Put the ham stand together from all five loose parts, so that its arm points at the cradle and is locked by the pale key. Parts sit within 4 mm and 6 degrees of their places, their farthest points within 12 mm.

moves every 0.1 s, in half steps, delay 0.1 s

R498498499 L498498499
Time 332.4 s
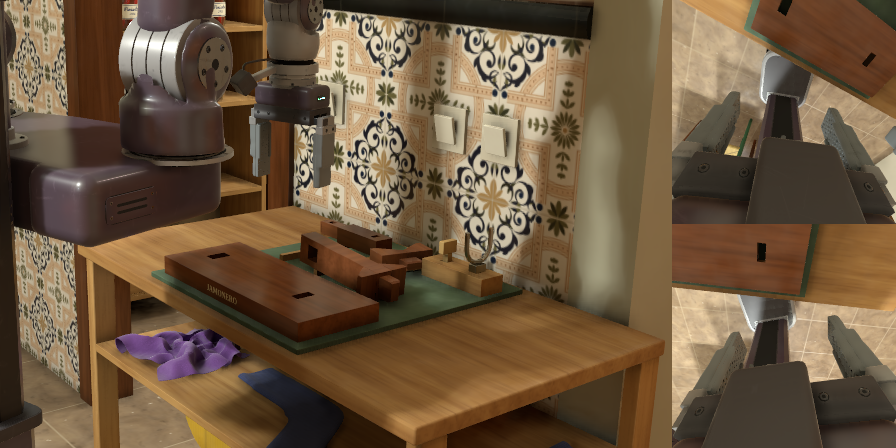C515 R488579603500600500582500442094e470461575 L442569645499600500582501443094e403460621

B502504496
B507514487
L497500501 B513527475
B520539463
B525548454
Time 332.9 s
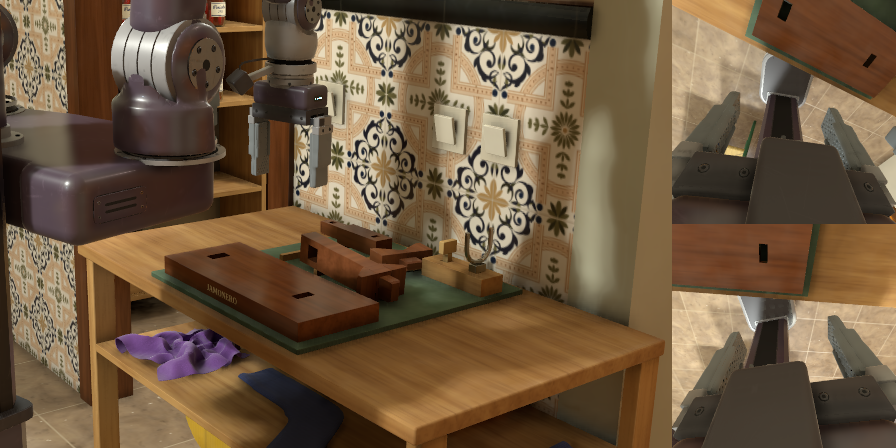C515 R485579606500600501578500437094e465461580 L442568651499600500578501438094e401460631

B528553449
B528554449
B526551452
B522543459
B516532469
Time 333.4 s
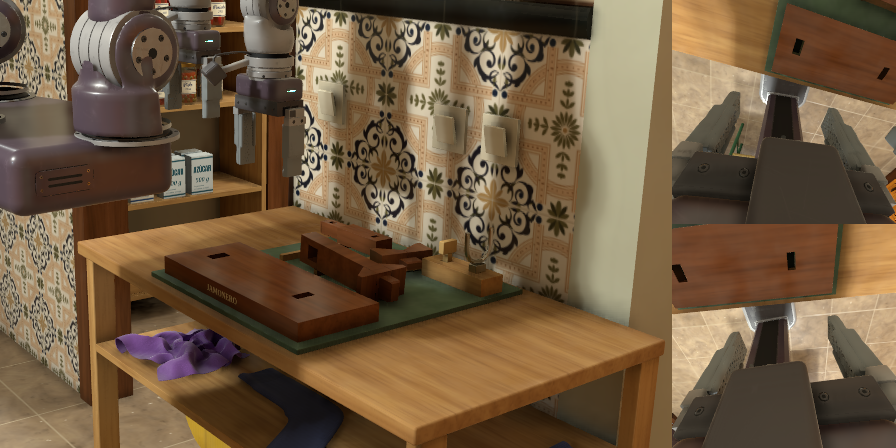C515 R478579621500600500566500425094e455461594 L443569671499600499567500426094e400460653

B510519481
hold
hold
hold
hold
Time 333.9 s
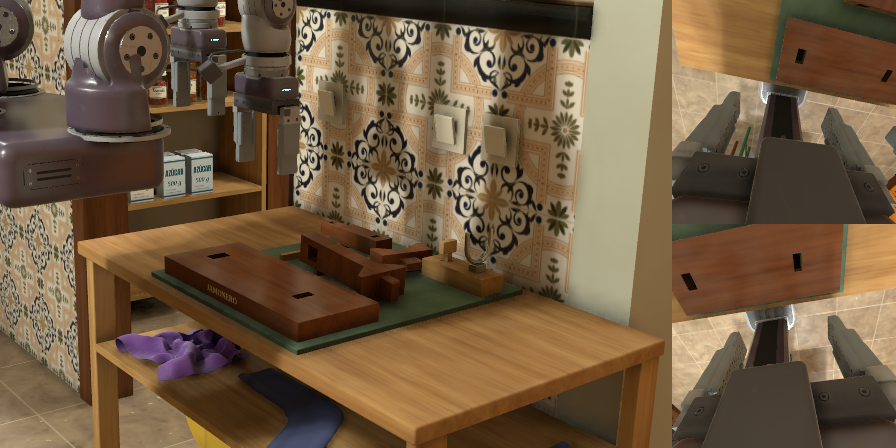C515 R478579622500600500563500422094e452461600 L445568675499600500564501423094e401460662

hold
hold
hold
hold
hold
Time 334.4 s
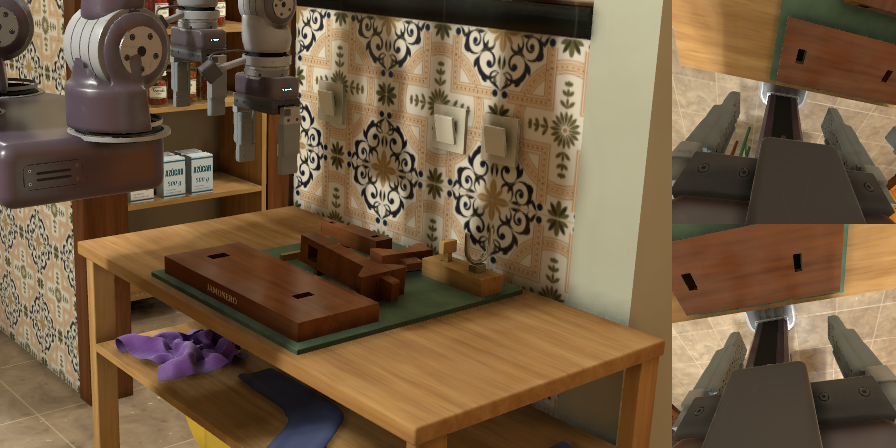C515 R478579623500600500563500422094e452461600 L445569676499600500564500423094e401460662

R513512514501502498500
R528526533502504496466
R543540550502506496500
R556550561503508495500
R563556570505508496500
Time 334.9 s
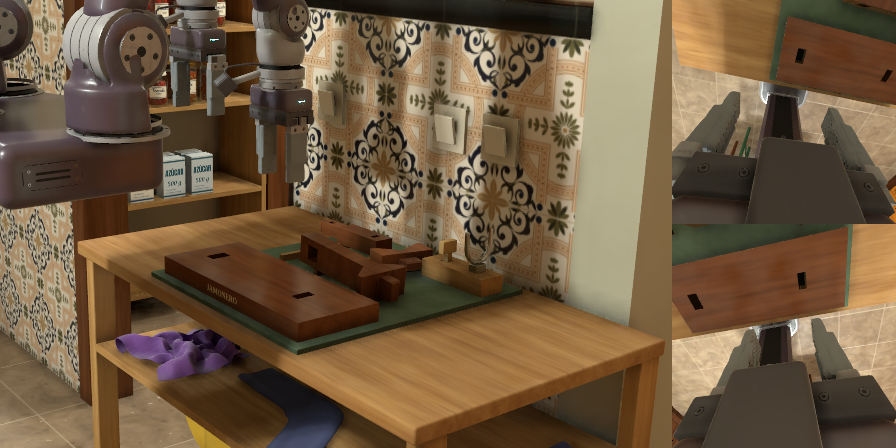C515 R485586631502600501560499420060e458465607 L445569675499600500564501423094e401460662

R564558571506508494500 L501500498498500499467
R563558570506508494500 L515508497493500496500
R563558570504508493500 L533518497487500491500
R562558571504510493500 L554528497481500485500
R563560574506510494500 L567536497475502482500
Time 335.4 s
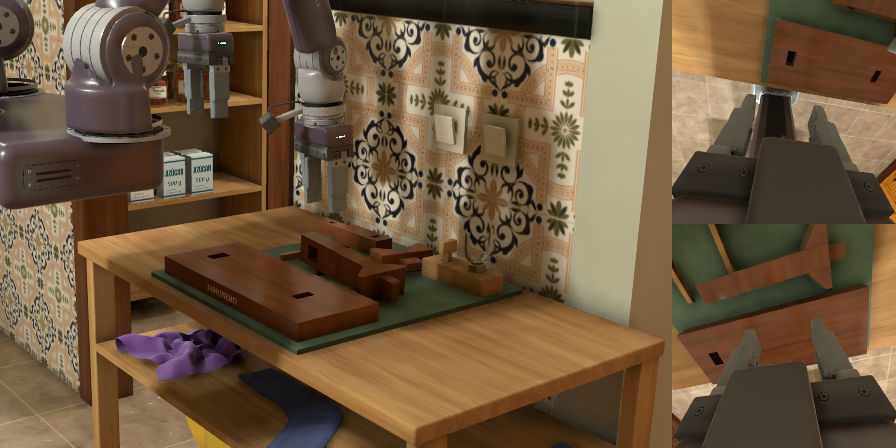C515 R502601649506600503554499416060e472482622 L450571675503600493564493423061e404461664

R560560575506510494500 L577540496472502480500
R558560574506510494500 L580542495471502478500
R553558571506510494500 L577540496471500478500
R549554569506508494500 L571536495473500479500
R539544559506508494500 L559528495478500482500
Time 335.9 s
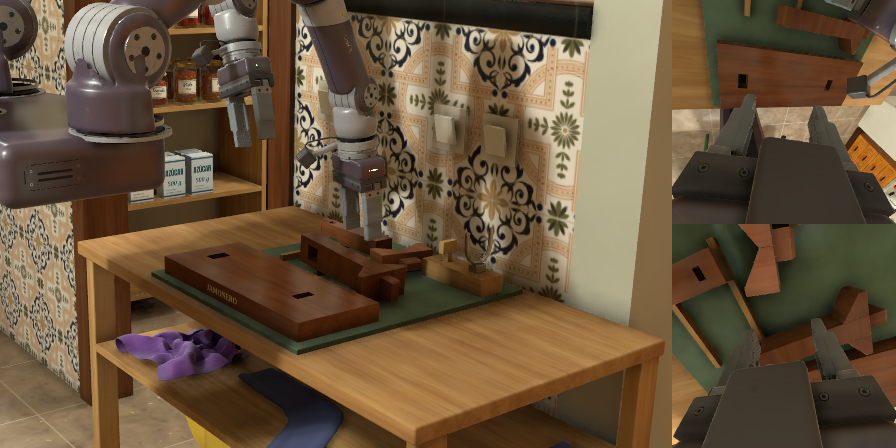C515 R517617668510599505546500411060e481503634 L470582674519593469560464428061e418472674

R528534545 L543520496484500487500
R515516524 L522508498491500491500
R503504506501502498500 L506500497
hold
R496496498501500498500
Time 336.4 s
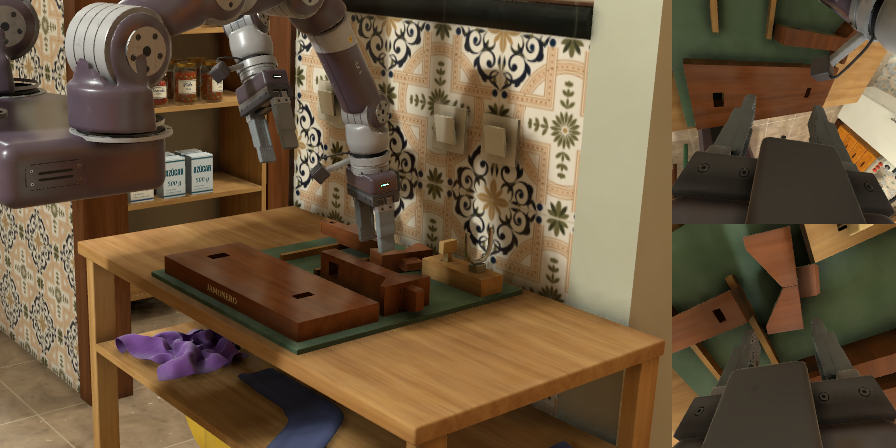C515 R523623676513599506543500410060e483515638 L478586674526588460556452432061e424480679

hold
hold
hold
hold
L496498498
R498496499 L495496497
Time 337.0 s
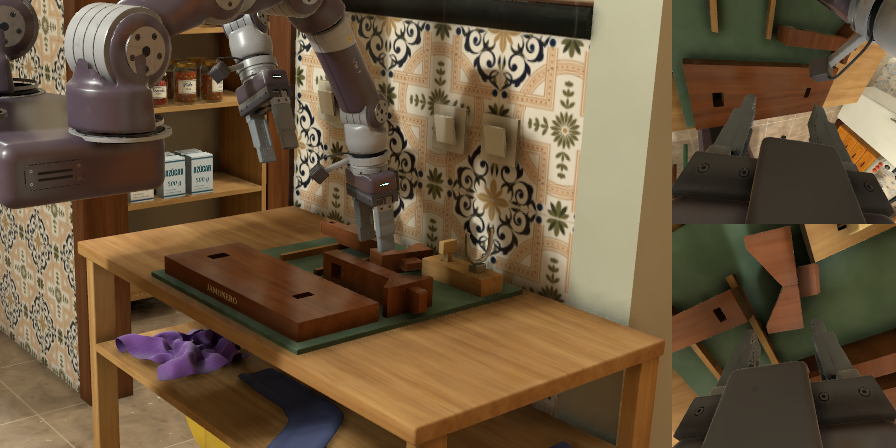C515 R523623676513599507543501410060e483515638 L478586674526588460556452432061e424480679

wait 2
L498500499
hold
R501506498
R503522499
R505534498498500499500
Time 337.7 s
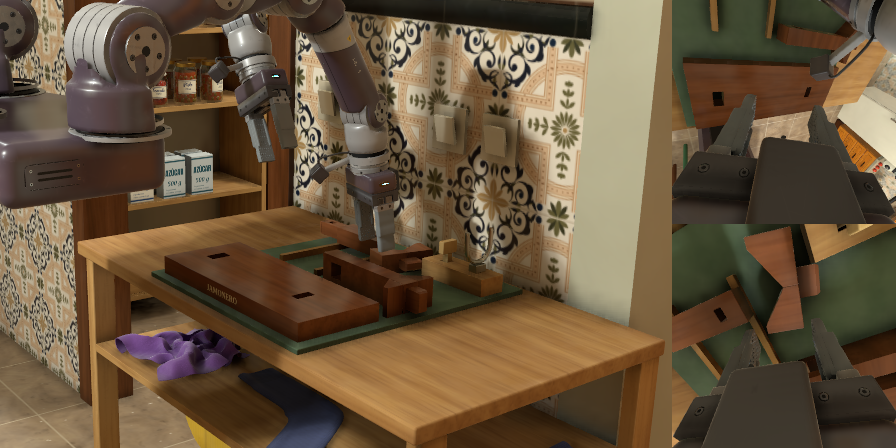C515 R523624676513599507543501410060e483515638 L478586674526588460556452432061e424480679

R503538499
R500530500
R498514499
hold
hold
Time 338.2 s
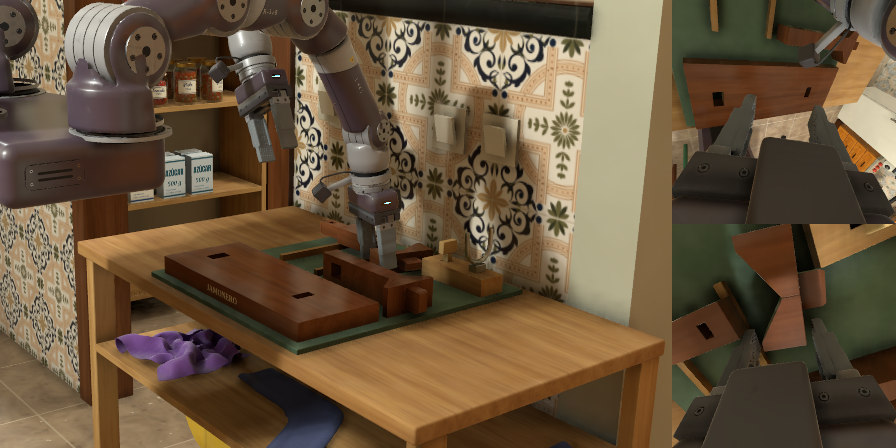C515 R524631676513599506543500410060e484523639 L478586674526588460556452432061e424480679

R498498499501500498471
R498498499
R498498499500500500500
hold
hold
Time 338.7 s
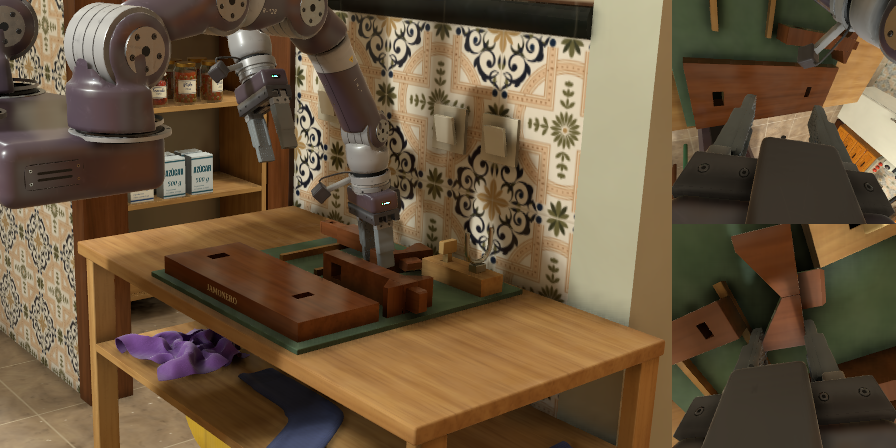C515 R524631676514599506543500410043e484522639 L478586674526588460556452432061e424480679

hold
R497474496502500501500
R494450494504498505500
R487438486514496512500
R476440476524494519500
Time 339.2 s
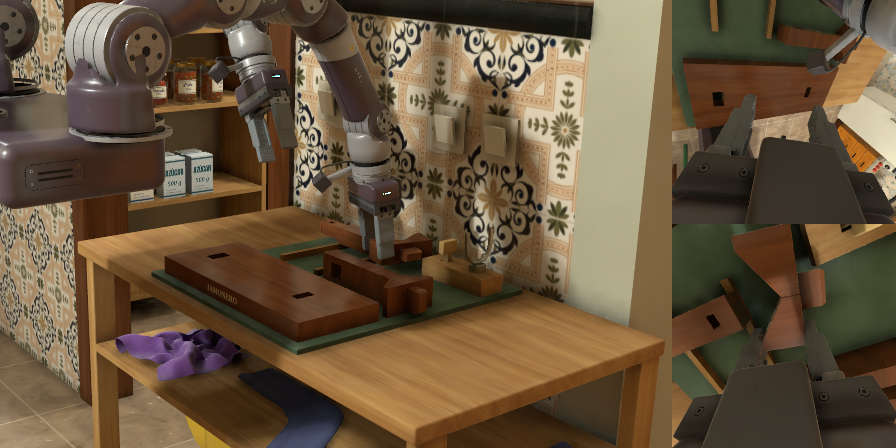C515 R523625675511599509544503410043e484518638 L478586674526588460556452432061e424480679

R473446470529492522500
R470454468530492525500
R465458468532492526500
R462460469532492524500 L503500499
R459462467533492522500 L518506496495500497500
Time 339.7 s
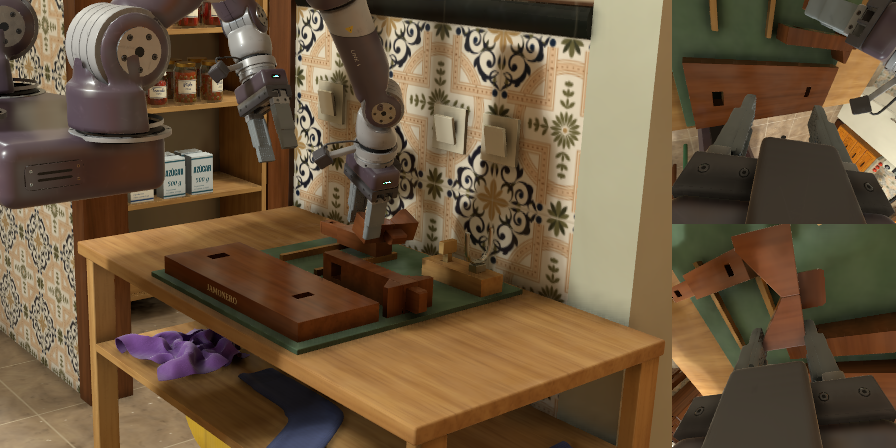C515 R515613668490593534546535418043e487504625 L478586674526588460556452432061e424480679

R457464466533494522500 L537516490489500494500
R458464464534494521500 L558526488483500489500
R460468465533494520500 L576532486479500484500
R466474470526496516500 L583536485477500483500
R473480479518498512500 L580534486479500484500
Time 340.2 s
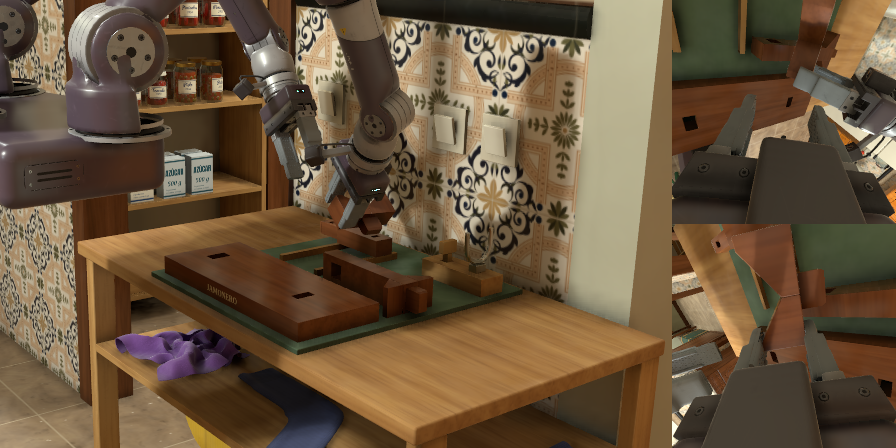C515 R505605659472577558541564435043e490500612 L492592671533580449552440439061e432491682

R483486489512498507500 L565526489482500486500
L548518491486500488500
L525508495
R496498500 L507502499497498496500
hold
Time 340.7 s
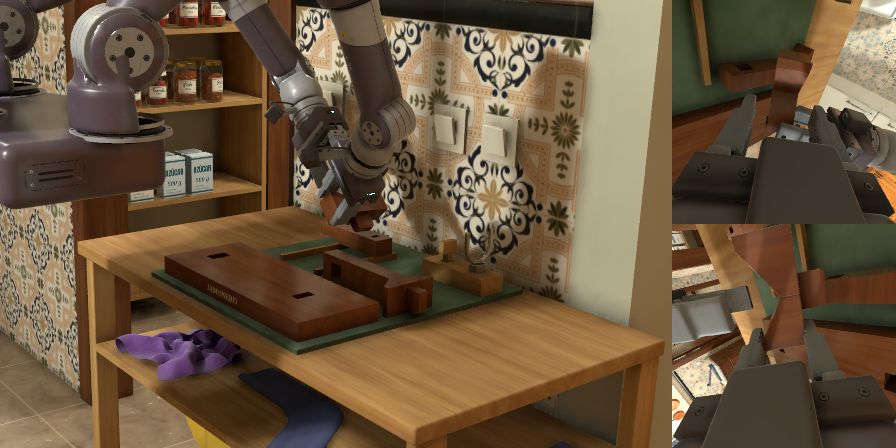C515 R503603657469571563539570440043e491501608 L505598669538570440546429447061e440507685

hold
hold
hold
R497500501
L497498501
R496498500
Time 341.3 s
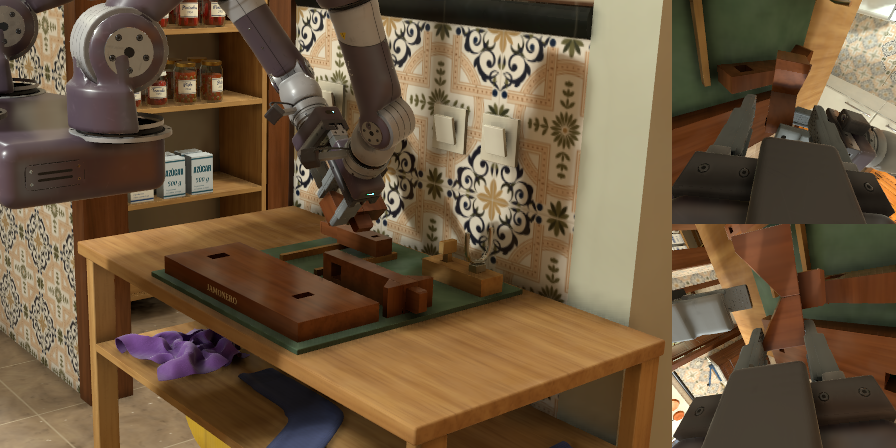C515 R502603657469571563539570440043e491501608 L505598669539570440546429447061e440507685

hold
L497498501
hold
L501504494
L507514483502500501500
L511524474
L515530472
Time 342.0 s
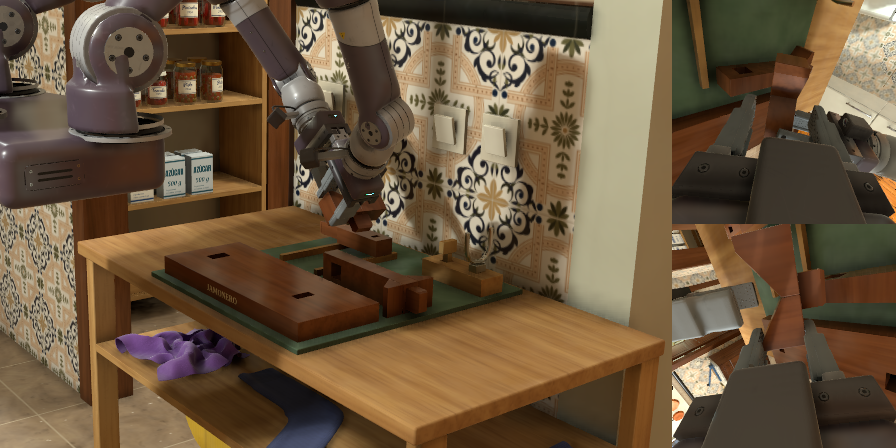C515 R502603657469571563539570440043e491501608 L507600667539570440546429447061e440508684

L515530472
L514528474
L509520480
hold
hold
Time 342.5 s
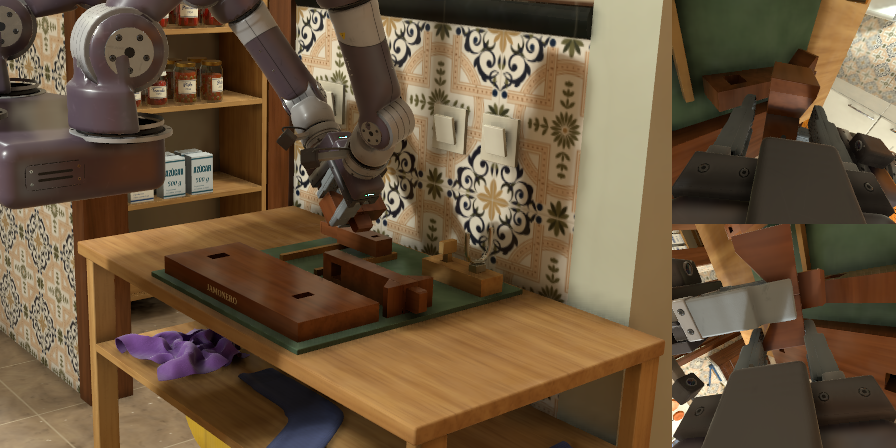C515 R502603657469571563539570440043e491501608 L511608661538571440546429446061e444515680

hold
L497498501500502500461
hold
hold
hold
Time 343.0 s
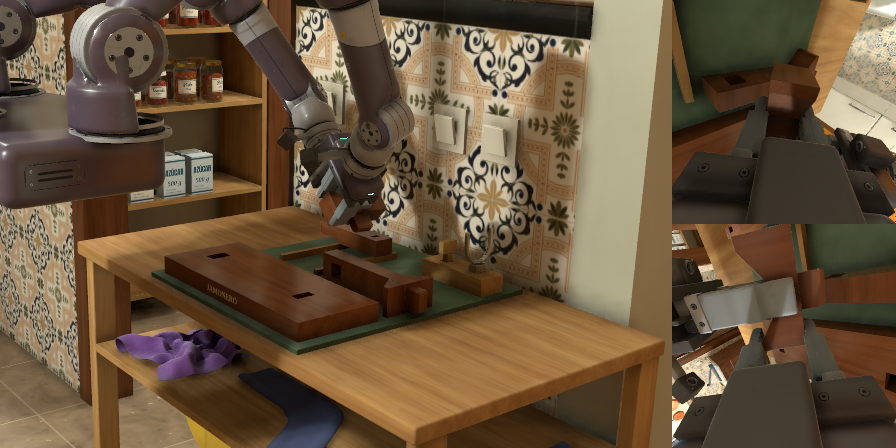C515 R502603657469571563539570440043e491501608 L511608661538571440546429446035e444516680

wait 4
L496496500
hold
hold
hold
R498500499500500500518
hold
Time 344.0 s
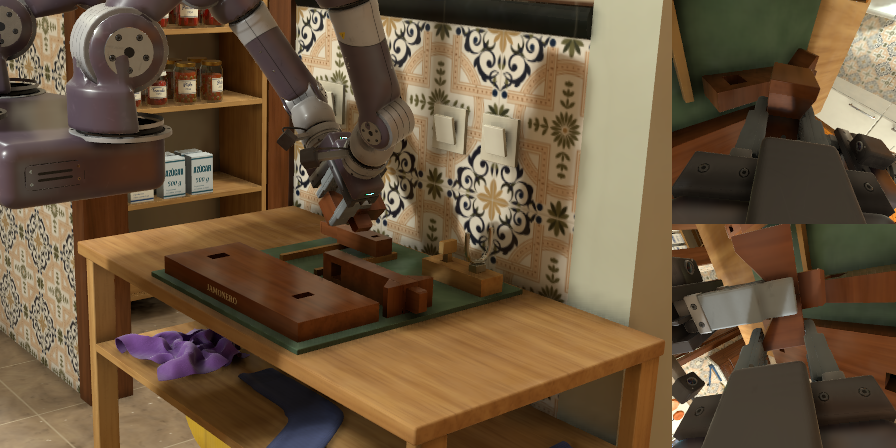C515 R502603657469571563539570440043e491501608 L511607661538571440546430446036e444516680

hold
R497498501
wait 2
R499488493
R507474479
R516466461497502501500
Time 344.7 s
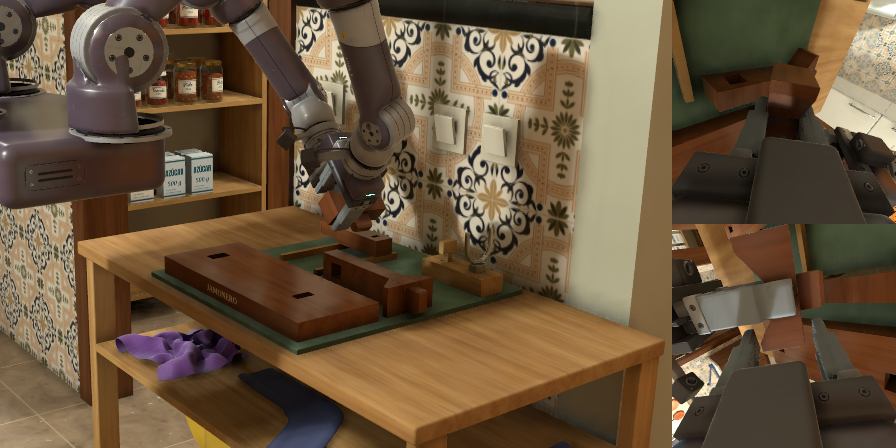C515 R503602656469571563539570440061e491499606 L511607661538571440546429446036e444515680

R527468442490506502500 L496498498
R530480427483512502500
R532498419476516503500
R531510417472520506500 L494500494504498502500
R533512418469520506500 L487504482511498506500
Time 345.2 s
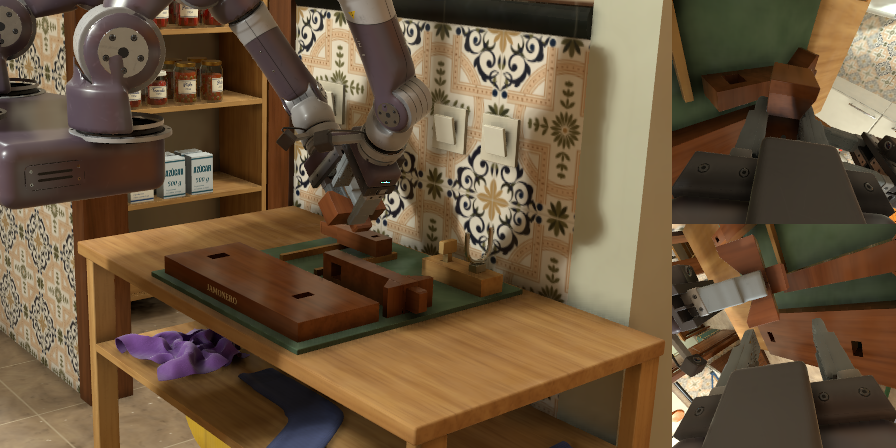C515 R509597641472577557533564430061e491493598 L510607661538571440546430446036e444516680

R532512415469520506500 L479510464518500509500
R530512414469520506500 L472514451524500515500
R530512414470520505500 L467516444528500520500
R530512418470520505500 L464516440530500520500
R523510431473518504500 L463516437530500520500
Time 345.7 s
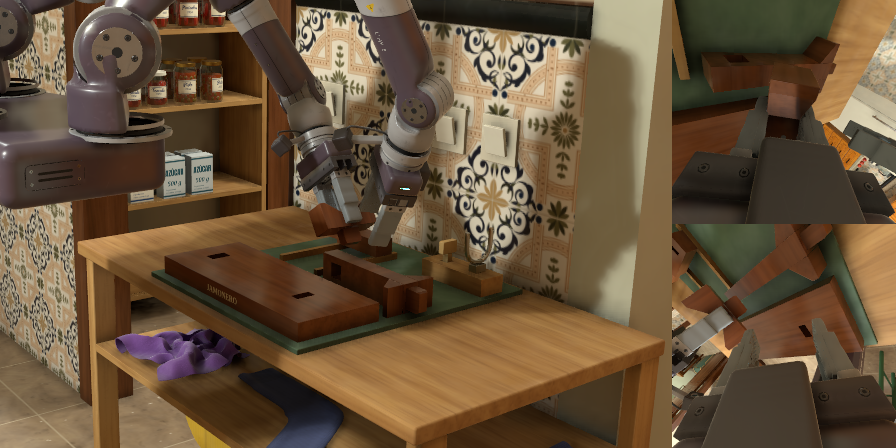C515 R518601619476588541515545412061e494492590 L505611651530583453553445436036e445509670

R519508447478514502500 L462516439532500521500
R512504465486508501500 L462514439530500520500
L462516439530500520500
L464516440530500520500
R497498501 L465514443530500520500
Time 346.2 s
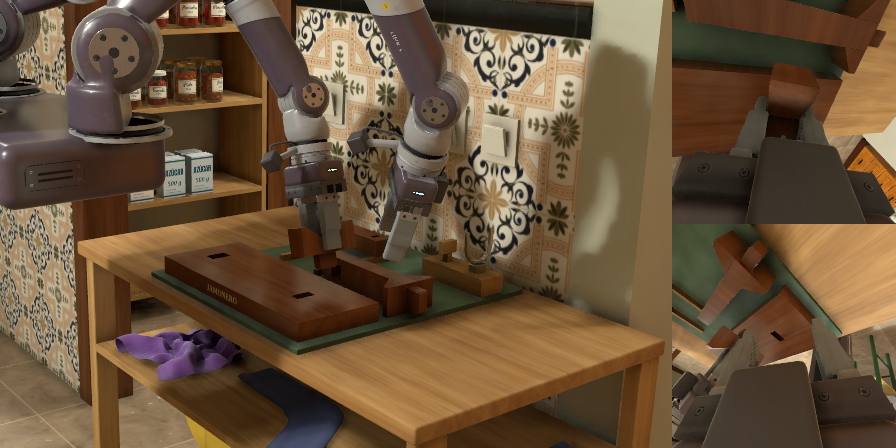C515 R523603606478593529505531405061e496493587 L496616633511598481561478423036e446505646

L467510451526500516500
L474508464521498511500
L483504477514498508500
hold
hold
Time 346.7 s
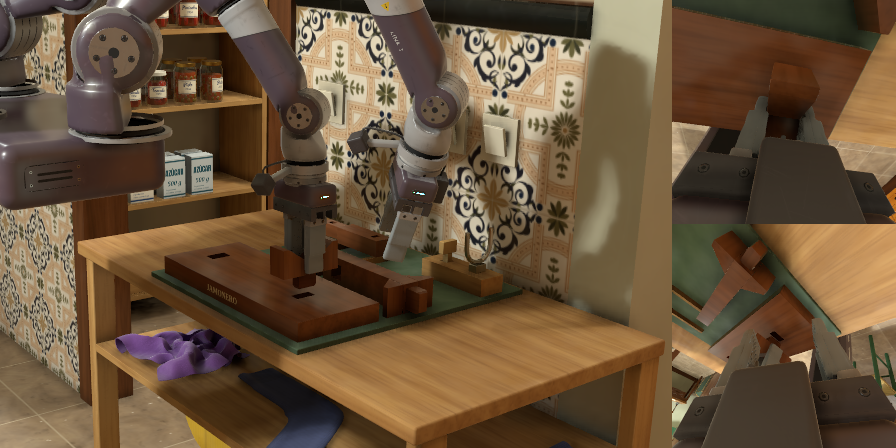C515 R523603606478593529505531405061e496493587 L490619624500600500562500422036e446509635

hold
hold
L496504498
L496510498
L496516500
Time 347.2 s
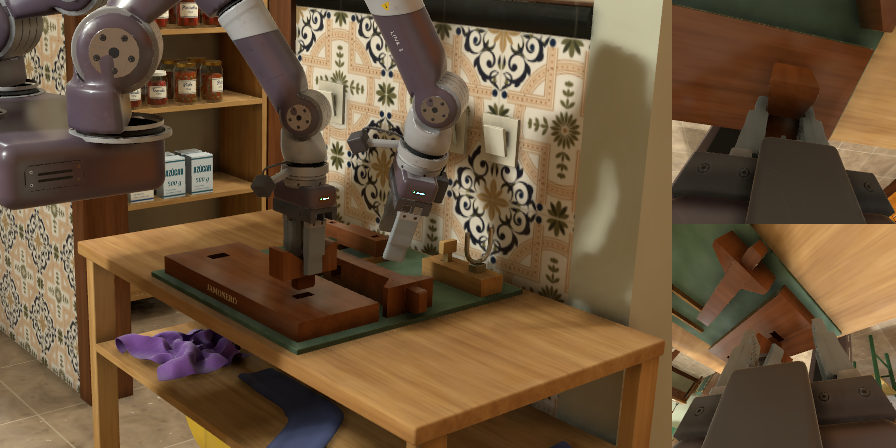C515 R523603606478593529505531405061e496493587 L490620623499600500562500422036e446510635

L497518501
L497520501
L497522501
L495526502
L495534502499500502500
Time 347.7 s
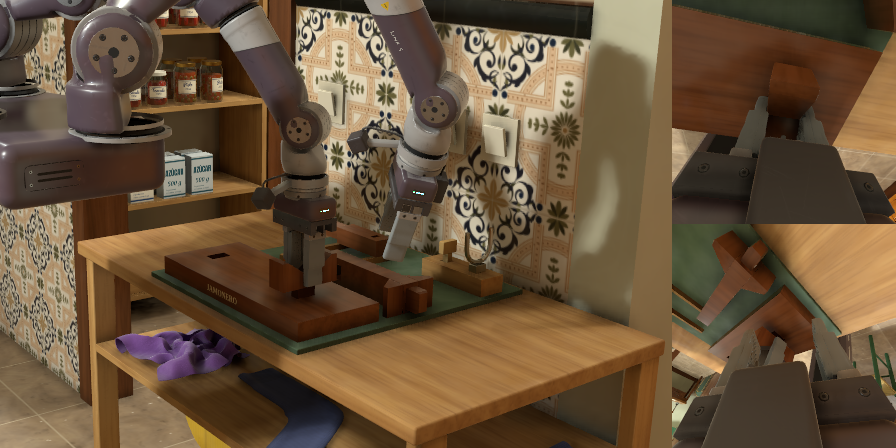C515 R523603607478593529505531405061e496493587 L490623623500600500562500422036e447513635

L496538500
L496536500
L495524502
L495518502
hold
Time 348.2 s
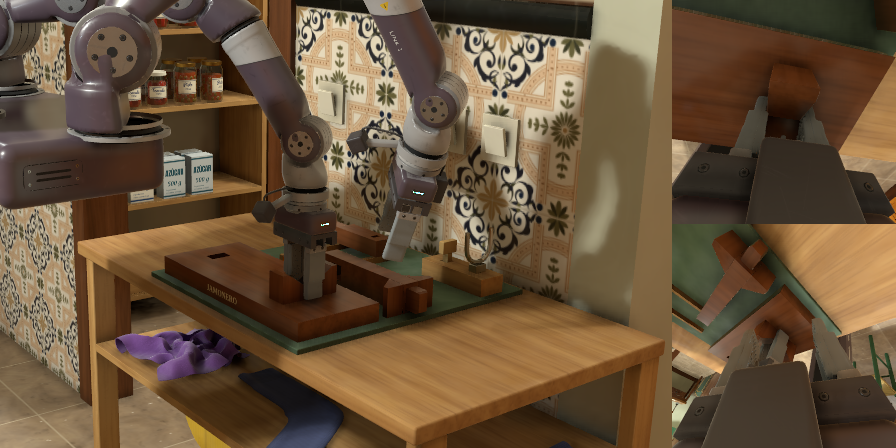C515 R523603607478593529505531405061e496493587 L490628623499600500562501421036e448517635

L495518502500500500500
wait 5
R501498503
hold
hold
hold
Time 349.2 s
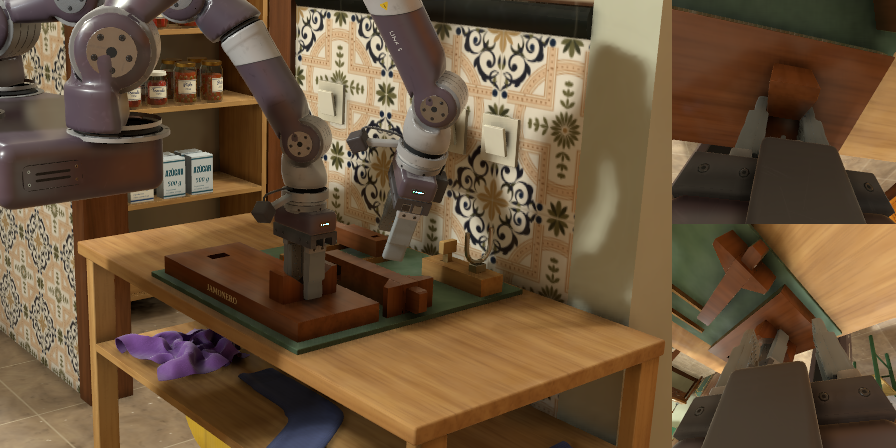C515 R523603607478593529505531405061e496493587 L490628623499600500562501421036e448517635

L496508500
L496500500
L496498500
L496498500500500500519
hold
R496498500
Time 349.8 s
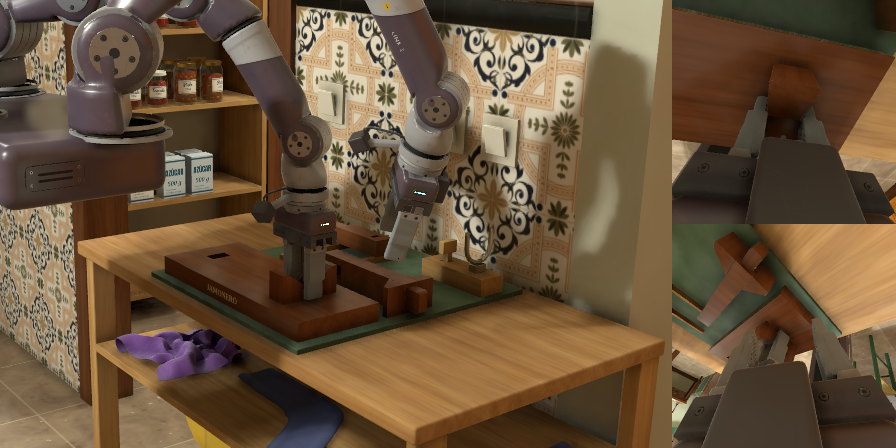C515 R523603607478593529505531405061e496493587 L490628623499600500562501421052e448517634

hold
R497498501 L497494501
R494492503497494496500 L497474501
R489484508494486490500 L497452501500498500500
R484474514491478486500 L497438505497494501500
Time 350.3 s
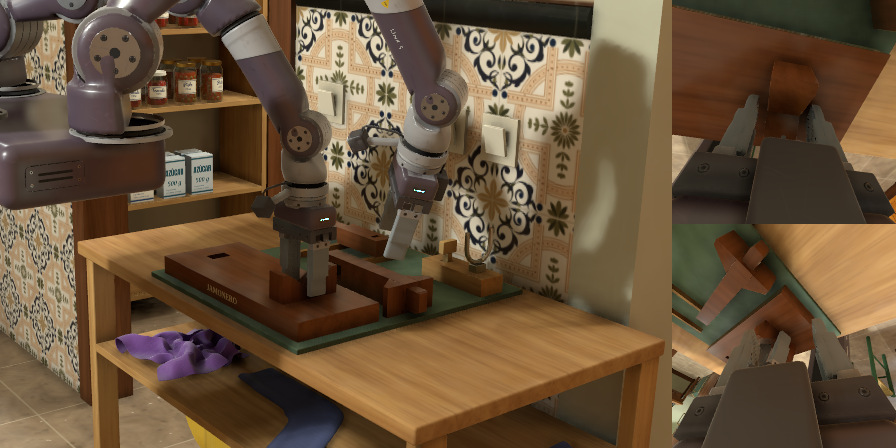C515 R523601607479594526510529405061e494490589 L490623623499600500562501422055e447513635

R481468519490472485500 L497436510493490501500
R482466522488470484500 L500452518488480501500
R482466522487468482500 L503476524483472502505
R483466523487468482500 L506492526480470503500
R482466522486468484500 L506494526480468503500
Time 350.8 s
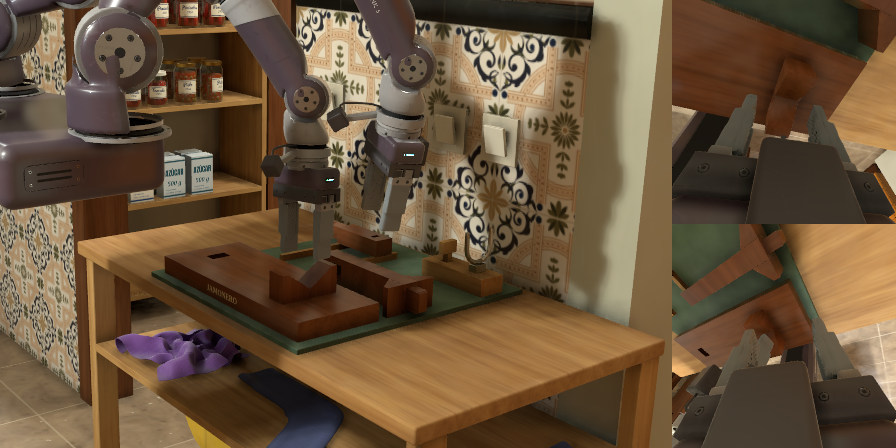C515 R519594612488598513536517408061e487483595 L491614627499599490574494433060e445505640

R482466520488470484500 L506494526478468502500
R483468518490472485500 L506496526478470502500
R485472515491476486500 L507498524479470500500
R489480512494482490500 L507498524481470501500
R492488507496490495500 L507498524478468502500
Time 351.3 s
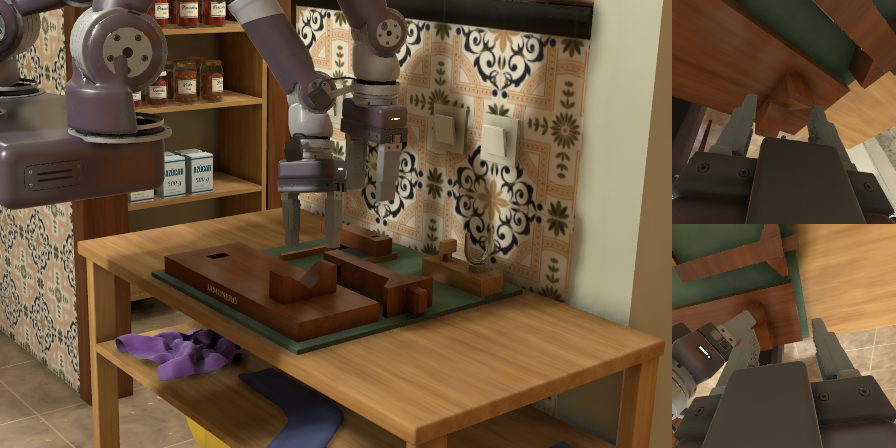C515 R515586617500600501559501419061e476475600 L493613633503596472590485459060e447505651

L510500524478468502500
L510500524478470502500
L510500524478470502500
R497498501 L509502525478470502500
L511502526478470502500
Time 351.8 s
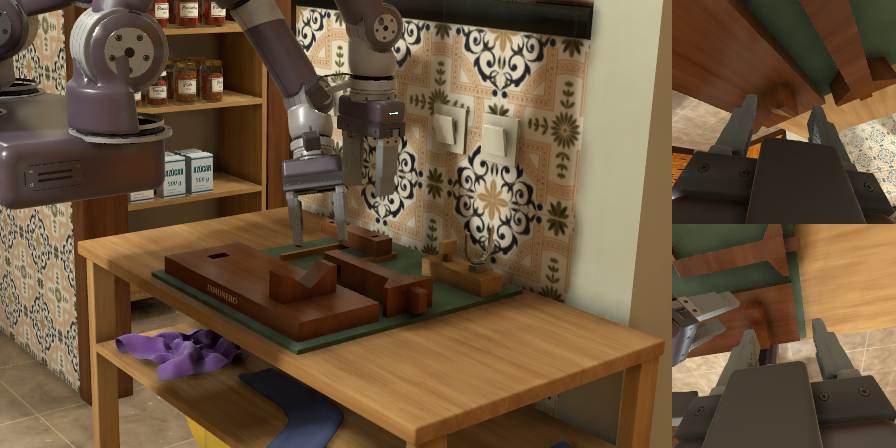C515 R515586618500600500561500421061e475474601 L497614640511588454598483492060e447508662

L511502526478470502500
L511504526478468502500
L511504526480468503500
L512504529480470503500
L512506529478470502500
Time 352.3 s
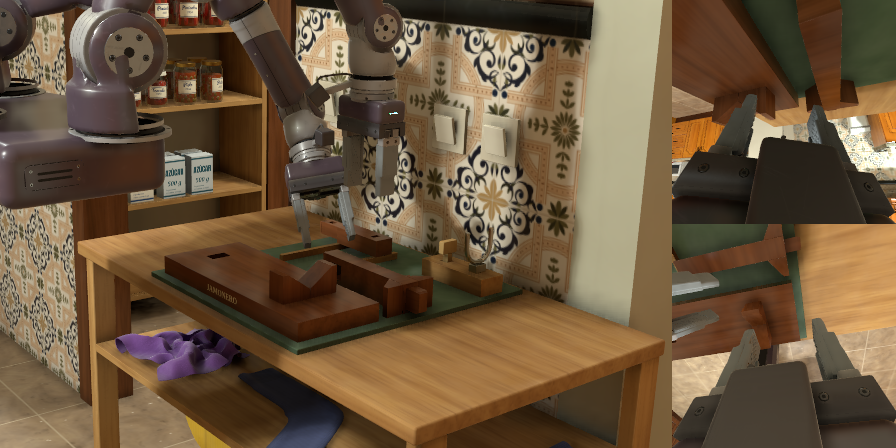C515 R515586618500600500561500421061e475474601 L501615647524579444597487523060e447513671

L512508529478468502500
L509508530480468503500
L510508532481470501500
L511506531481470501500
L509508530483470502500
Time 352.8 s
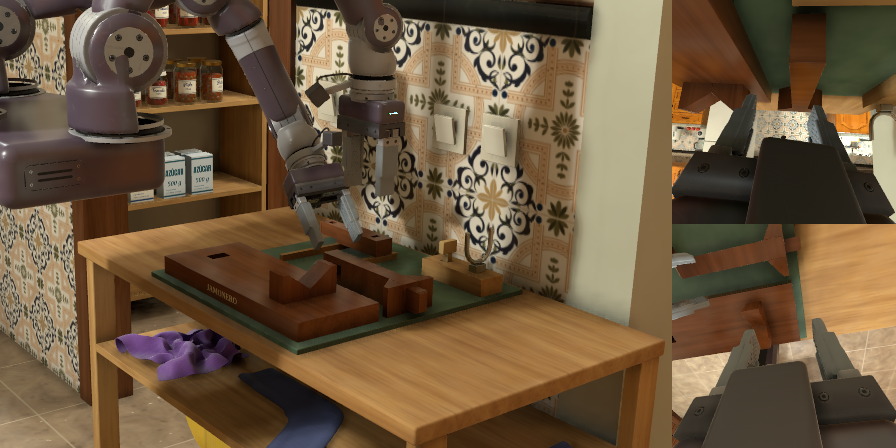C515 R515586618500600500561500421061e475474601 L504617654537570439588495548060e446518678

L507506524486476501500
L503504520490482502500
hold
L498500504498496499500
hold
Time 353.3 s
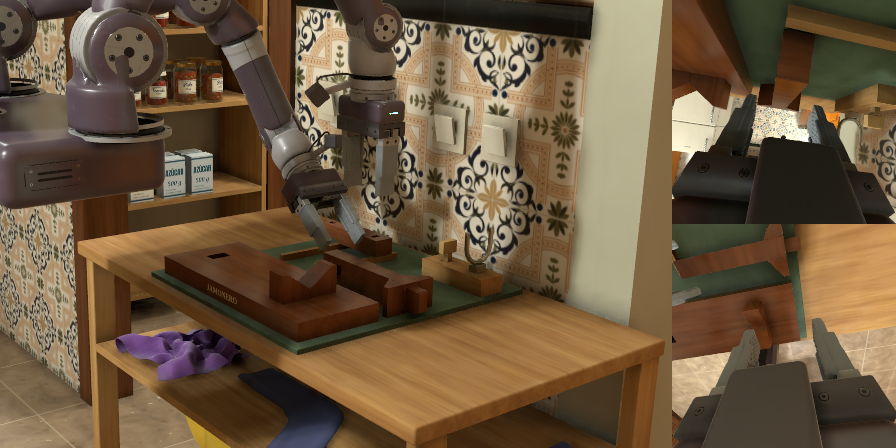C515 R515586618500600500561500421061e475474601 L506619659546565439579502562060e445522682

hold
hold
hold
R496498500
R494498499
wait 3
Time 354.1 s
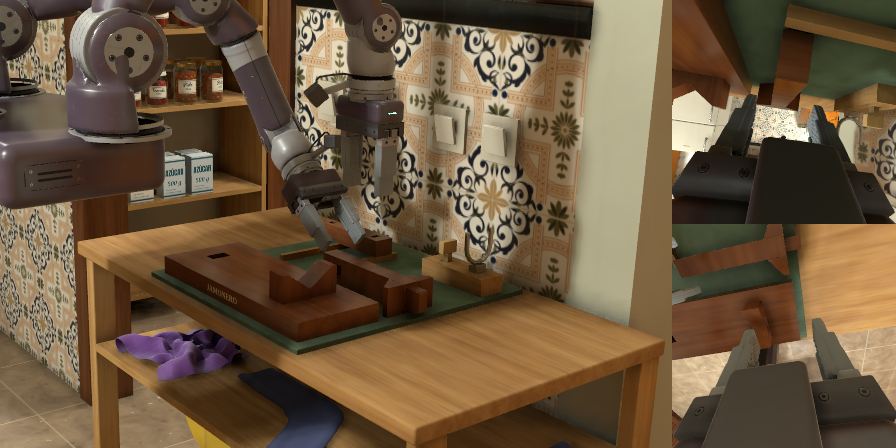C515 R515586618500600500561500421061e474474601 L506619659546565439578502562060e445522682

L502516492
L508534486
R498498499 L509546482
L512548482
L510546481
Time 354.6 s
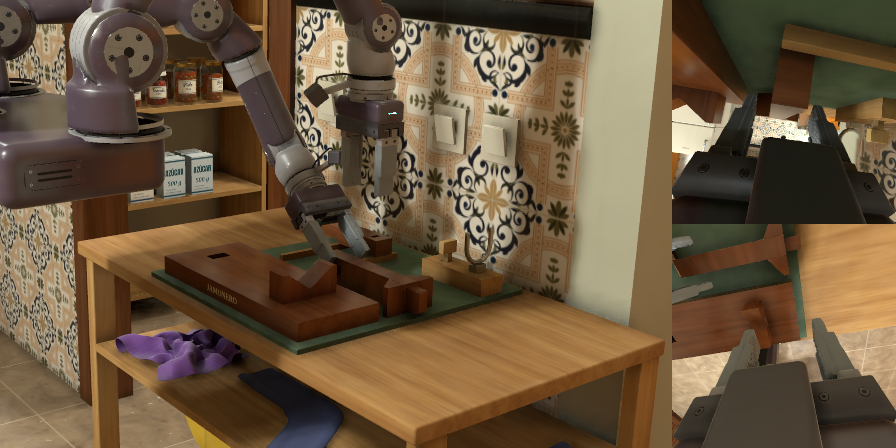C515 R515586618500600500561500421061e475474601 L508628656546565439579502562060e446532680

L508540484500500500500
L503522490
L499506497
hold
L497498501500500500462
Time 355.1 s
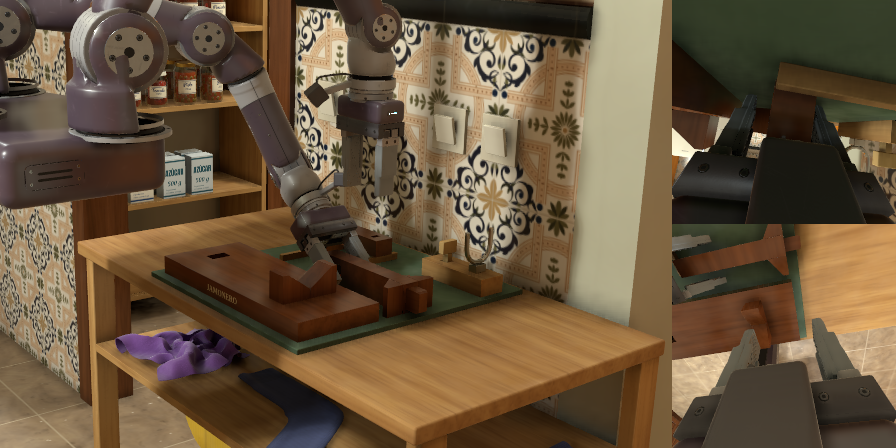C515 R515586617500600500561500421061e475474600 L510633654546565439579502562060e447538678

hold
hold
hold
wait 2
L496474503503500499500
L494448506505502498500
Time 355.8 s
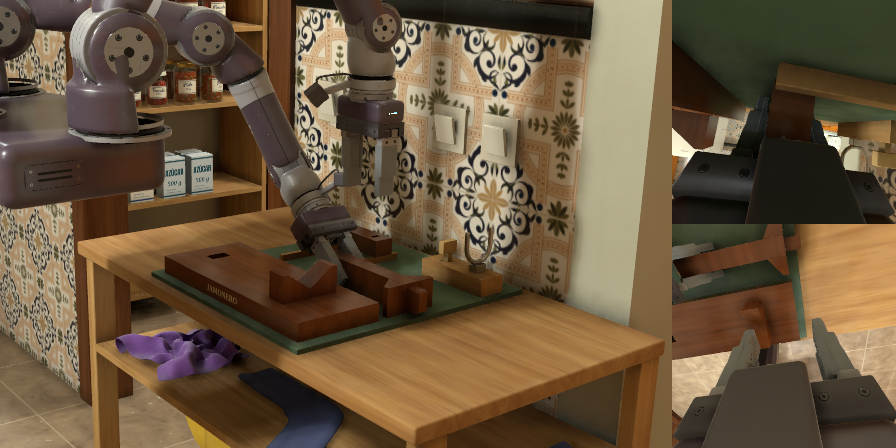C515 R515586617500600500561500421061e475474601 L510633654546565439579502562034e447538678

L495430518514508496500
L490432531523514494500
L490434540532516492500
L490440540534518491500
L486444538534518491500
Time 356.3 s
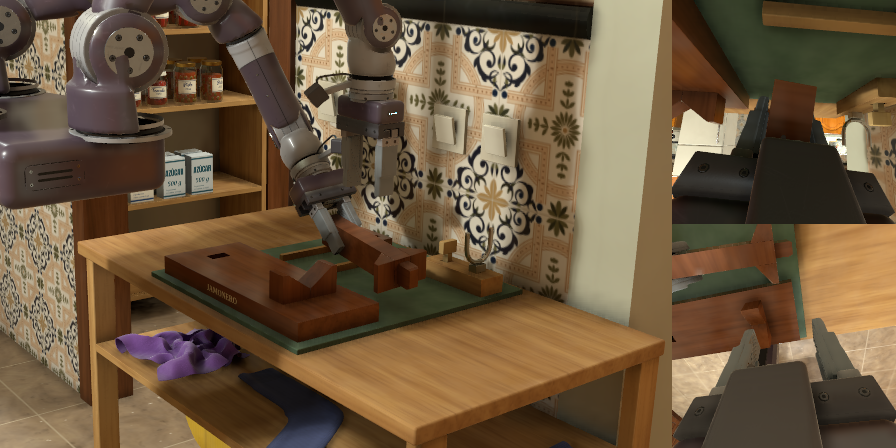C515 R515586617500600500561500421061e475474600 L508619660543573447583490554034e446520678

L481444535534518491500
L474444532533520493500
L469446529532520495500
L466448525532520495500
L463450523532522495500
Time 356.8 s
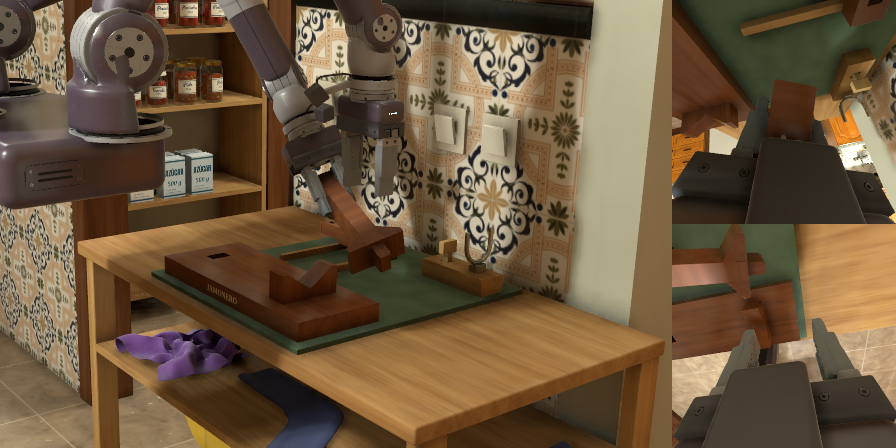C515 R515586617500600500561500421061e475474600 L503606668540584465590471533034e440501676

L460450520534522496500
L457452518533522497500
Re500502500 L454454514531522496500e471442482
L450458512531522496500
L450460509531522496500
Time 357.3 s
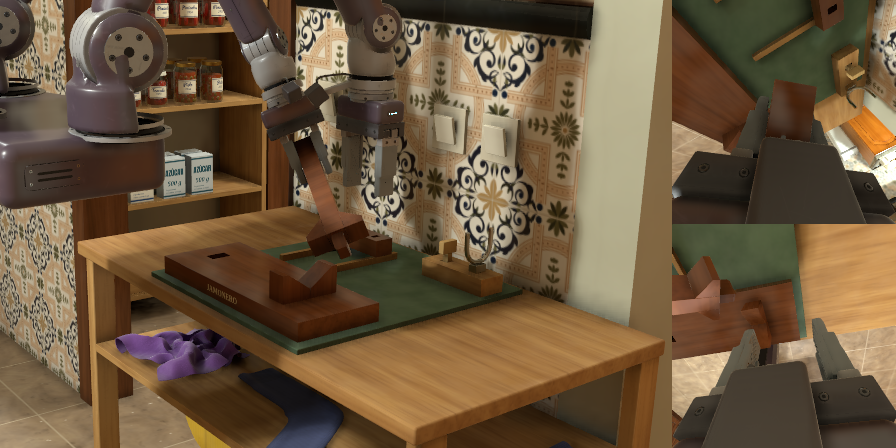C515 R515586617500600500561500421061e474474600 L493594673538591484592462504034e432485672

L449464507532524499500
L448466504532524499500
L447470501530524498500
L445472500530522498500
L446476499530522498500
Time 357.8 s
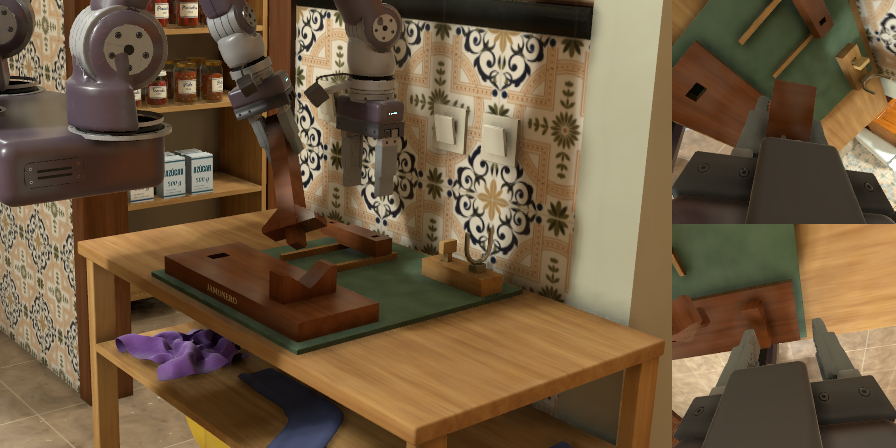C515 R515586617500600500561500421061e474474600 L479585675538592505589465470034e420472664

L447480497532524499500
L448484495532524499500
L450488496532524499500
L453492495531524501500
L456498493531524501500
